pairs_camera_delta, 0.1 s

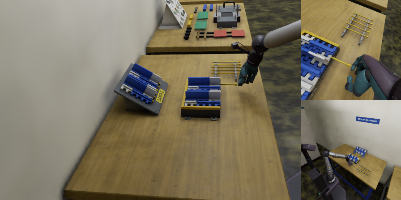R 417 -62 1648, -31 94 15, 19 -9 98, 9, tips 18 30 106, 18 64 108, 7 43 74, -10 41 66, -22 39 60. Base. Camera 766, -8 -89 -45

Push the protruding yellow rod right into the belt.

position x=-29 y=+1 z=+6 thumb thumb_x=+0 thumb_y=+0 thumb_z=+0 index index_x=+0 index_y=+0 index_z=+0 middle middle_x=+0 middle_y=+0 middle_z=+0 ring ring_x=+0 ring_y=+0 ring_z=-1 little little_x=+1 little_y=-1 little_z=+0
